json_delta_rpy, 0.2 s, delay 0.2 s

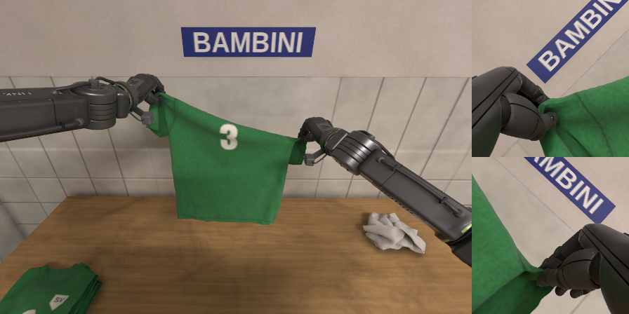R 728 -191 1233, 70 12 -71, 69 15 71, 0, tips 14 37 105, 19 45 106, 3 39 106, -11 38 102, -23 40 92. L 728 195 1342, 74 -12 -66, -63 22 -74, 0, tips 11 -44 100, 15 -50 106, 2 -46 104, -11 -42 102, -23 -44 92. Base. Head 0 30. Camera 146 0 1510, 86 0 -50, 0 -100 0

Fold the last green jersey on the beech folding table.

{"right": {"position": {"x": 15.8, "y": -1.0, "z": -17.6}, "rotation": {"roll": -0.2, "pitch": 0.3, "yaw": -0.3}}, "left": {"position": {"x": 16.0, "y": -0.1, "z": -18.5}, "rotation": {"roll": 1.6, "pitch": 1.2, "yaw": -0.7}}}
